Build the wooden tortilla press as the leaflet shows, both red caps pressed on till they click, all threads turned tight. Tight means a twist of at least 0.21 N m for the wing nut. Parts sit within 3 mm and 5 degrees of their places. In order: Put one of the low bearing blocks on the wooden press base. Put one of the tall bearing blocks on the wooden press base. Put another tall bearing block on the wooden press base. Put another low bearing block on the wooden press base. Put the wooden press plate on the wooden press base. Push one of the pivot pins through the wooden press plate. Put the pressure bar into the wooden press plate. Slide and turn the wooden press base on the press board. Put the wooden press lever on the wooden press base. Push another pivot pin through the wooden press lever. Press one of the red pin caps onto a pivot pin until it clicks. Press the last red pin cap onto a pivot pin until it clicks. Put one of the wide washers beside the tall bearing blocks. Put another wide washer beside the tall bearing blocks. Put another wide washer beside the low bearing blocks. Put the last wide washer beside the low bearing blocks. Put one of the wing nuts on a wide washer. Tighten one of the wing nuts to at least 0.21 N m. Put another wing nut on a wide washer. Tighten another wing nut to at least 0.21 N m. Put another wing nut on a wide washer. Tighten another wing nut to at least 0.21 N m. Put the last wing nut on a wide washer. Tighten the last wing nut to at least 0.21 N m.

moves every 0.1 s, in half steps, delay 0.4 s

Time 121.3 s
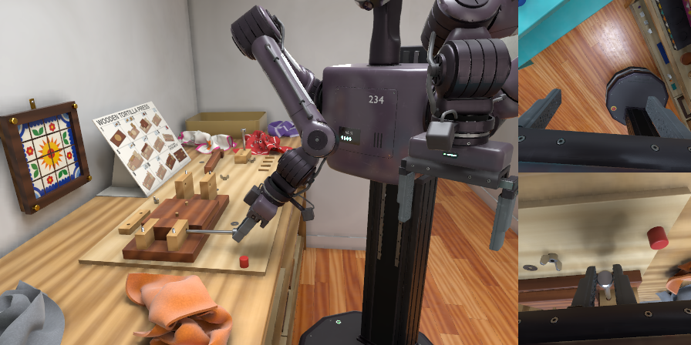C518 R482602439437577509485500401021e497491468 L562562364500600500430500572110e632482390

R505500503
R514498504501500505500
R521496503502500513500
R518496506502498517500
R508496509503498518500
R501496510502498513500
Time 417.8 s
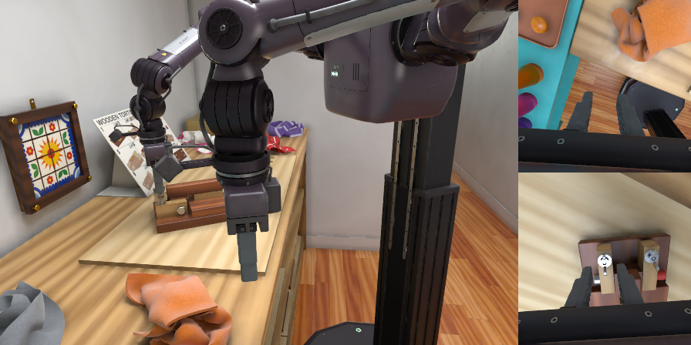C518 R429585473500600500458500591031e469482528 L493569355500600500487500599031e564479346

R502500504499388502500e499506495
R502498501500388500500e499506495
R502498504500386500500
R502500501500390500500
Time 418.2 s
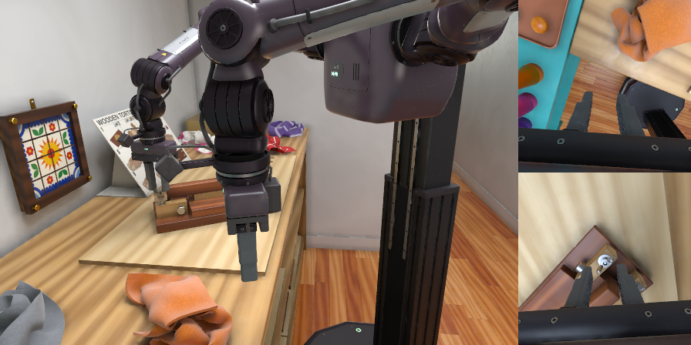C518 R429585473500600500404500527031e469482528 L493569355500600500487500599031e564479346

R502500501500406500500
R503506502500428500500
R502530504500460500500
R501550503500486500469
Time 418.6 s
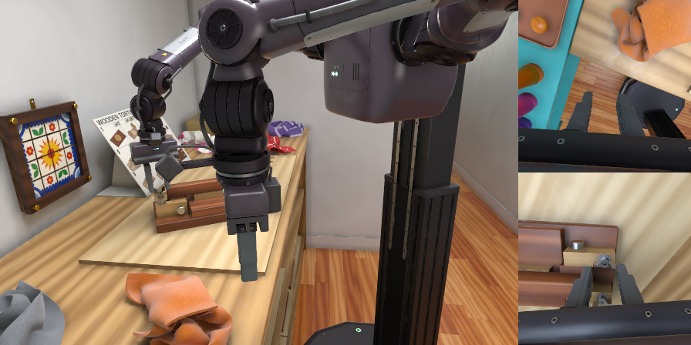C518 R429585474500600500416500445031e469481528 L493569355500600500487500599031e564479346

R501538503
hold
hold
hold
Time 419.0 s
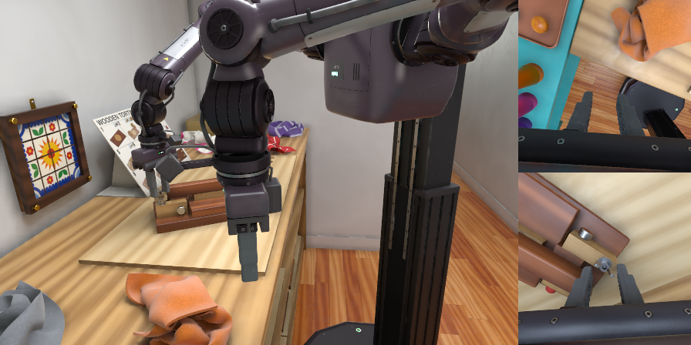C518 R430590473500600500448500414031e469480525 L493569355500600500487500599031e564479346

hold
hold
hold
R502498501500546500500
